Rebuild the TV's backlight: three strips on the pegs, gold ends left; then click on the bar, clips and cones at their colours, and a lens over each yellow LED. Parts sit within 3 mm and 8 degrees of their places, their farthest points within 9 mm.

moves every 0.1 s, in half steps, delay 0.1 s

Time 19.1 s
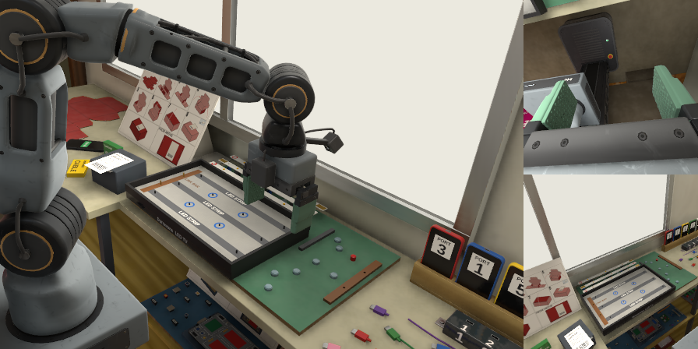C528 R512599407500600500570500428094e429532404

hold
B505500500
B518500500
B534500499
B546500499
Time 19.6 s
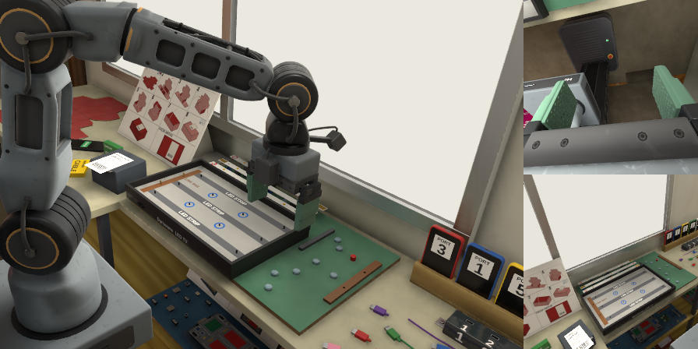C528 R517598412501600500570500428094e434532409

B549500499
B543500499
B530500499
B513500499
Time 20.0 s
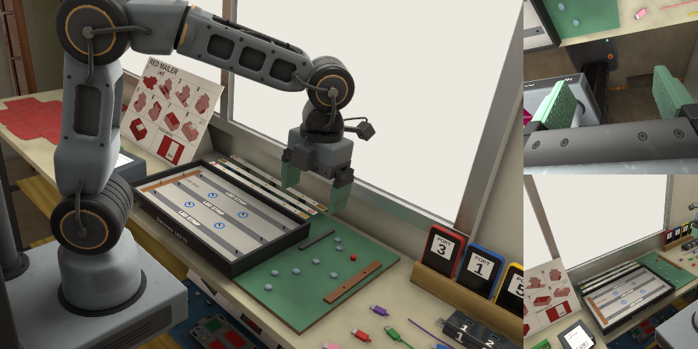C528 R531599424500600500570500428094e447532421

hold
hold
hold
hold
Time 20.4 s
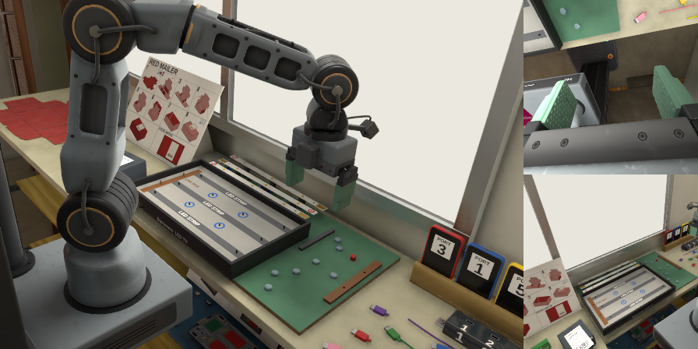C528 R530599424500600500570500428094e447532421

hold
hold
hold
R494508519500492500460
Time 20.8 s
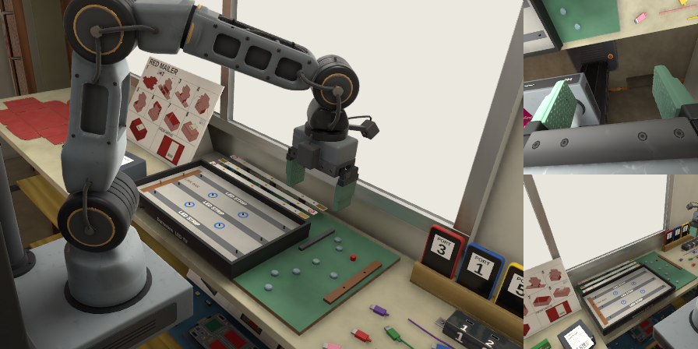C528 R530599424500600500570500428094e447532421

R487518542500484500460
R481530571500472500460
R477536591500464500500
R474540601500462500500
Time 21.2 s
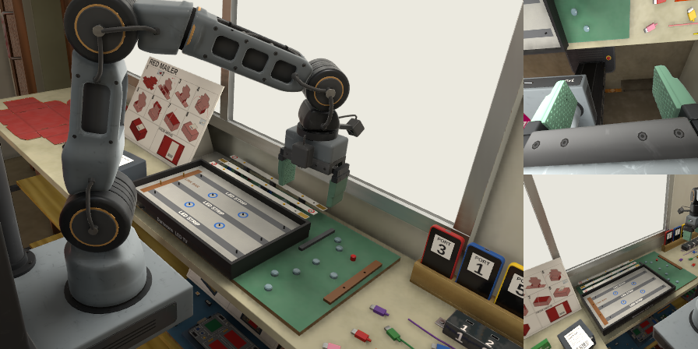C528 R527604438500600500582500442086e446532422

R474542603502462501460
R472542602502460501460
R471542604502460501460
R472542602500460500463
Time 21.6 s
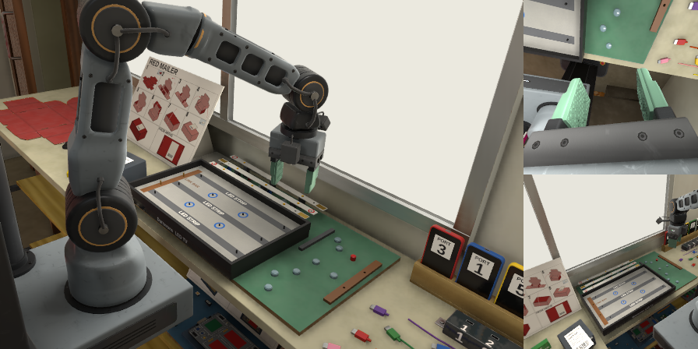C528 R521613459500600500595500467050e449532426

R473544605500460500500
R475542603502460501500
R474542603502460501500
R474542603502460501500
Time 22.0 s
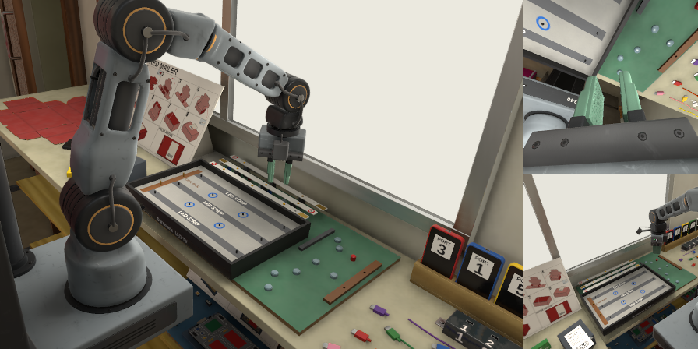C528 R515622481500600499600500496022e455534434

R473542605502460501500
R473542605500460500500
R473542605500460500500
R473542605502460501500
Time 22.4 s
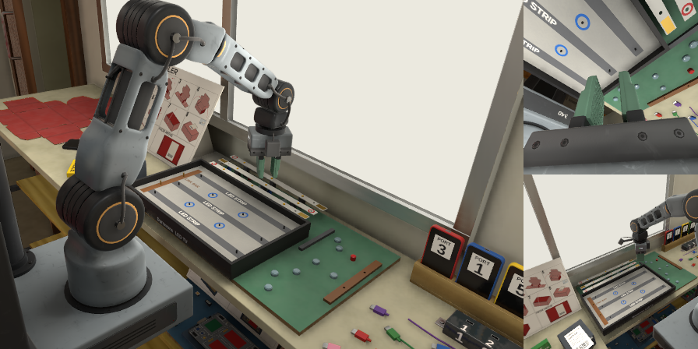C528 R509631503500600499597500525022e460539447

R474542603502460501500
R473544605502460501500
R475544605502460501500
R475546603502462499500
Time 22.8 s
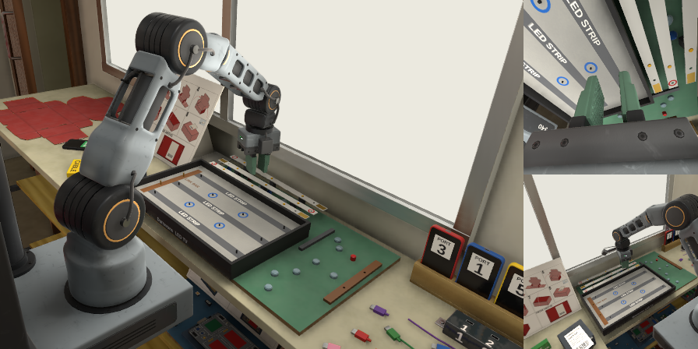C528 R503640524500600499586500552022e463548462

R475548597502462499500
R480544575500470500500
R489534551500480500500
R496520526
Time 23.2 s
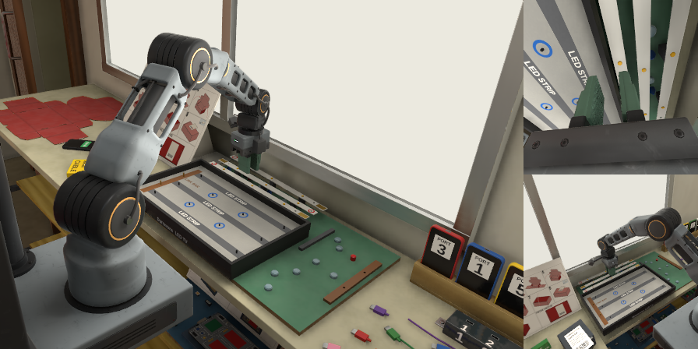C528 R499649540500600499572500569022e464559474

hold
hold
hold
hold
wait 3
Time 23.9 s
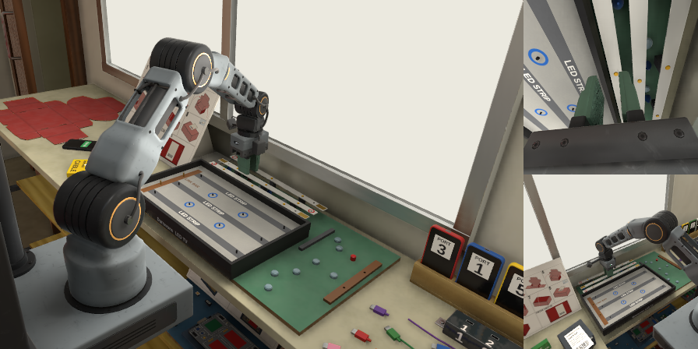C528 R499650541500600500572500570022e464560475

hold
R493504523
R487512544502498501500
R489526536
R496534513
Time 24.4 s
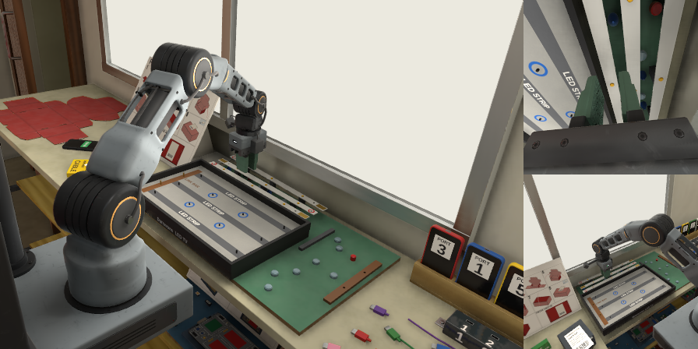C528 R497653548500600500571500570022e464564479

R500536500
R500534500
R500528500
R501518498
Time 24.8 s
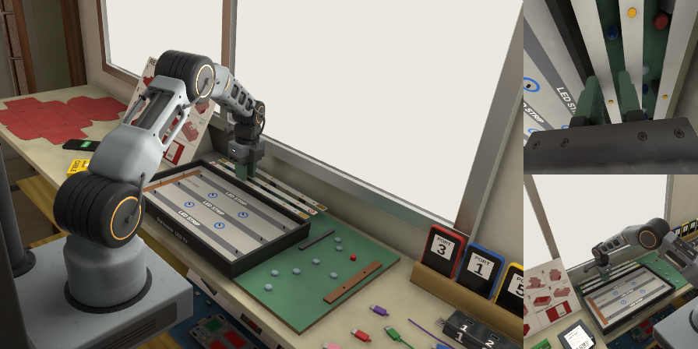C528 R497660548500600500571500570022e465567481

R494508492
R488502486
R482500484
R477500479498500501500
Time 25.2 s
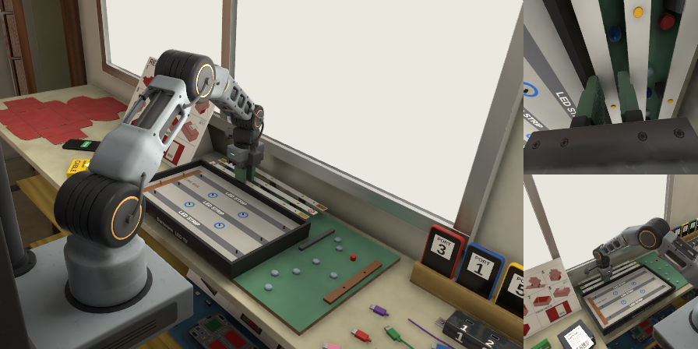C528 R496661547501600502571498570019e465566480

R479500479
R484500483
R497498495
R507496504
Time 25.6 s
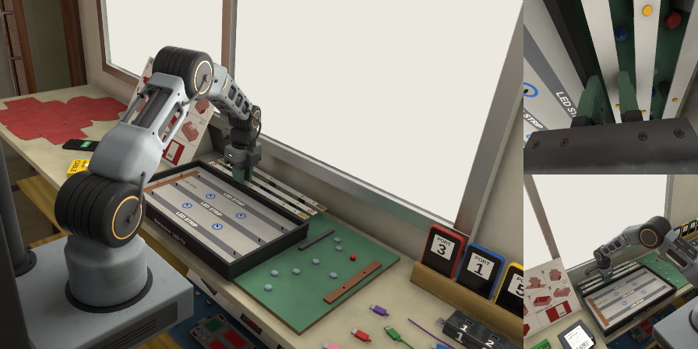C528 R495661546501600501571498570021e464565479

R508496507
hold
hold
hold
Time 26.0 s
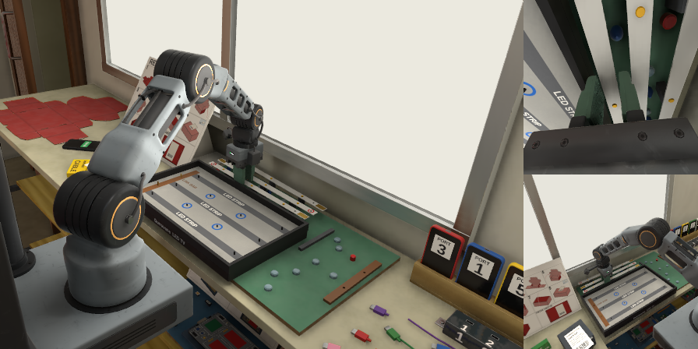C528 R496660546500600500571500570022e465567480

R498500499
R499502498
R498502499
R498504499
hold
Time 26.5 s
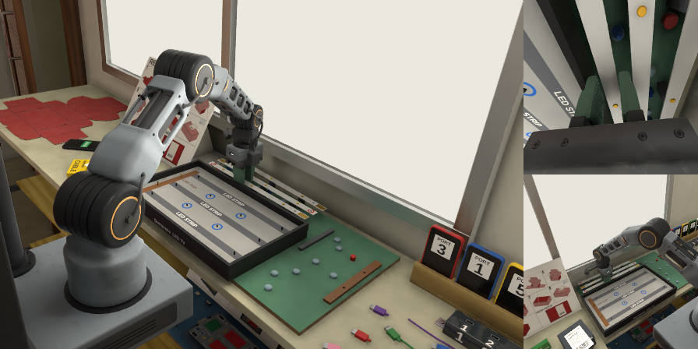C528 R496661546500600500571500570022e465567480

R500504500
hold
R500502500
R500502500500500500478
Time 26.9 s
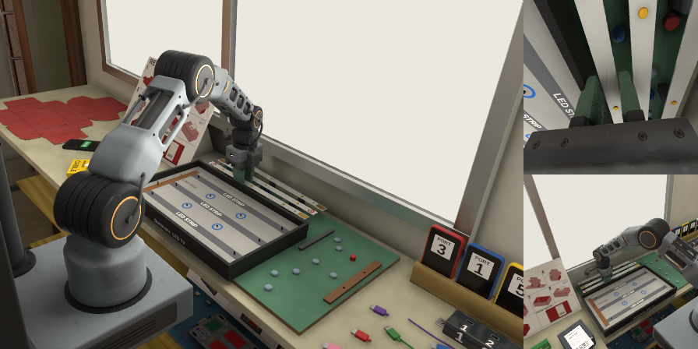C528 R496662546500600500571500570022e465567480

hold
hold
hold
hold
hold
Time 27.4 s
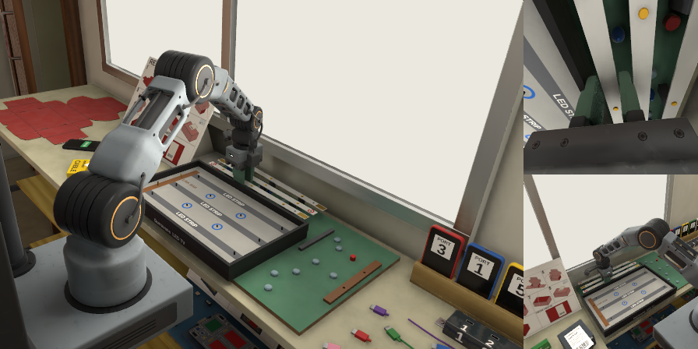C528 R495662546500600500571500570019e465567480

hold
hold
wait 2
R501480498
R499462496500506500500
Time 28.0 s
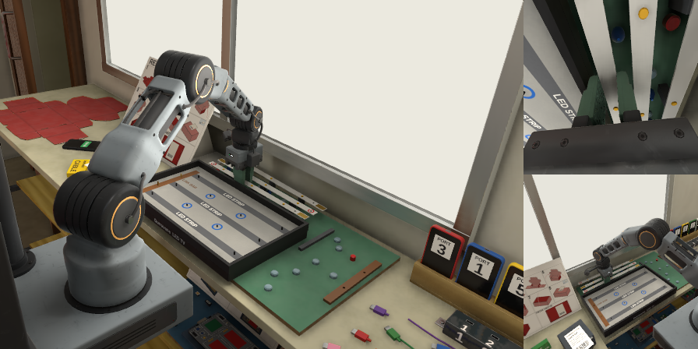C528 R495661546500600500571500570018e465566480

R493458483500526500500
R486470469500548500500
R482480457500564500500
R481488453500574500500
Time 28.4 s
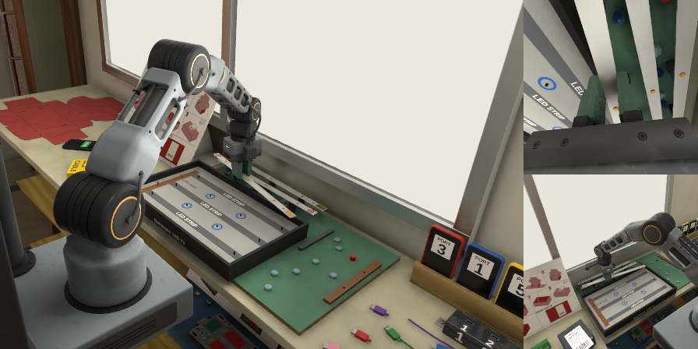C528 R493654541500600501589499545018e462559475

R479494450499576502500
R479496450499576502500
R479498450498578499500
R479500450498578499500
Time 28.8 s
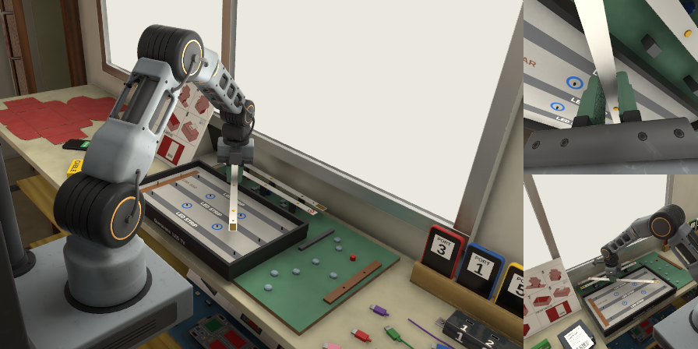C528 R489653530500600501600500490018e459551468

R479500452500578500500
R479500450500578500500
R479500450499578502500
R479500450499576502500
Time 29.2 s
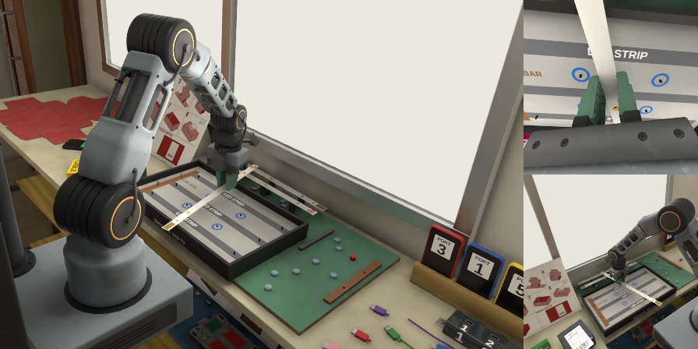C528 R484653520500600501579500438018e457546462

R479500450500576500500
R479500450498578499500
R479500450499578502500
R479500450499578502500
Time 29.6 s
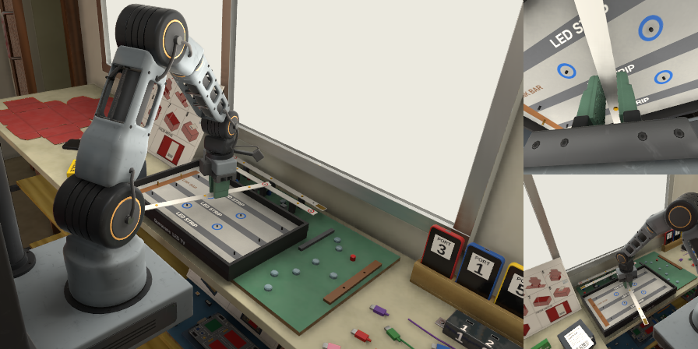C528 R480653509500600500534500406018e454542456

R478500449500578500500
R478500449498578499500
R479504450498576499500
R479508450500578500500
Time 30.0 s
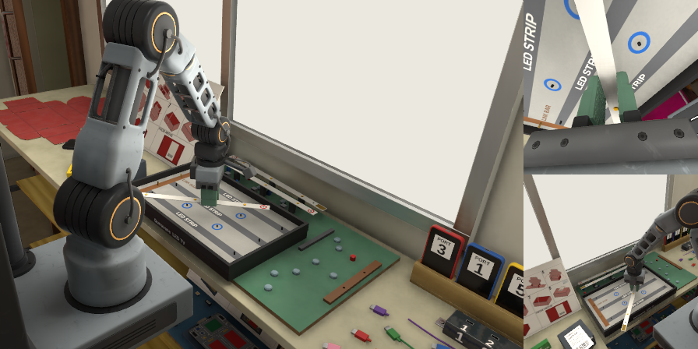C528 R475653498500600500478500402018e451538449

R479514452500576500500
R480522454499572502500
R486532464499554502500
R492534477500534500500
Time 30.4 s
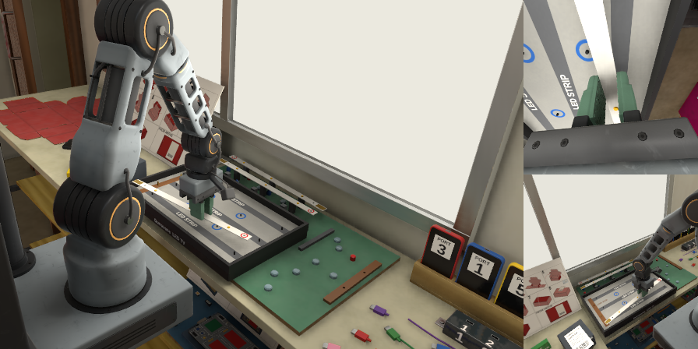C528 R471658489500600500434500425018e450537447

R497522491500516500500
hold
hold
hold
R498502499
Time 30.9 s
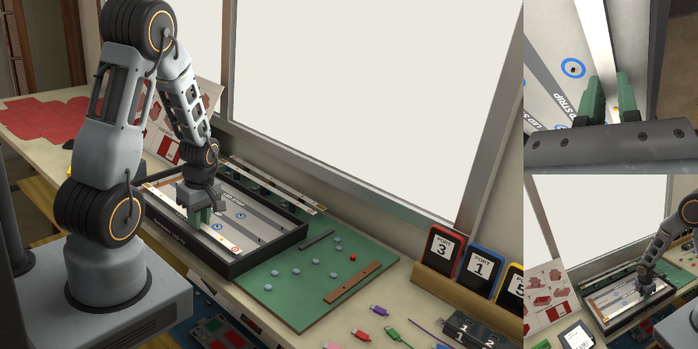C528 R471661488500600500429500430018e451538449

R498506499
R498508499
R499508502
R499506502
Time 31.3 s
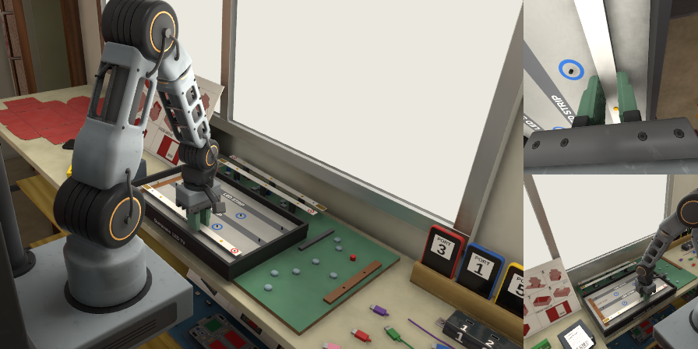C528 R471662488500600500429500430018e452538450

R500506500
R500508500
R500508500
hold
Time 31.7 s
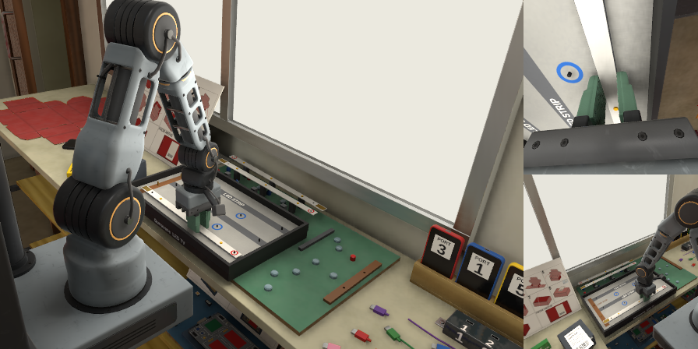C528 R471664488500600500429500430018e452539451

hold
hold
hold
R500500500500500500510
R500500500500500500508
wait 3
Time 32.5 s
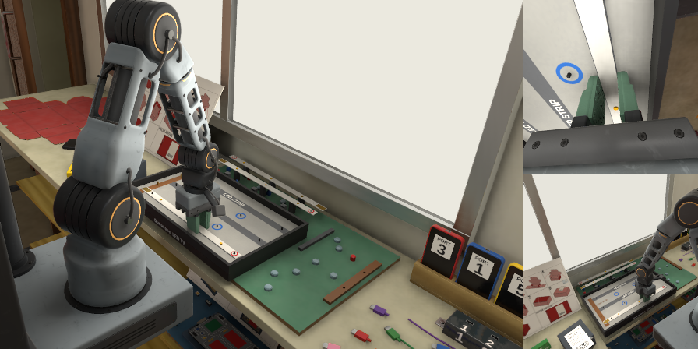C528 R471664488500600500429500430026e452539451

hold
R502492501
R502474501
R513458512
